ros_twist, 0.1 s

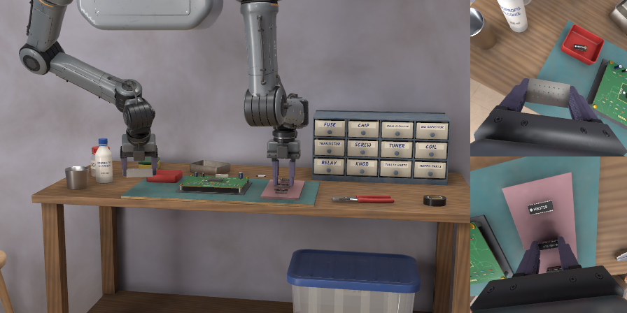R 382 -273 798, 0 0 -100, 0 -100 0, 37. L 292 146 835, 50 17 -85, 32 -95 0, 75. Base. Camera -1628 -505 1260, 97 18 -19, 19 -98 0

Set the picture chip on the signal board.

right_twist: {linear: {x: -0.002, y: 0.010, z: 0.100}, angular: {x: -0.01, y: 0.01, z: -0.16}}
right_gripper: {position: 0.027}
left_twist: {linear: {x: 0.000, y: 0.000, z: 0.000}, angular: {x: 0.00, y: 0.00, z: 0.00}}
left_gripper: {position: 0.065}
cmd_vel: {linear: {x: 0.000, y: 0.000}, angular: {z: 0.00}}
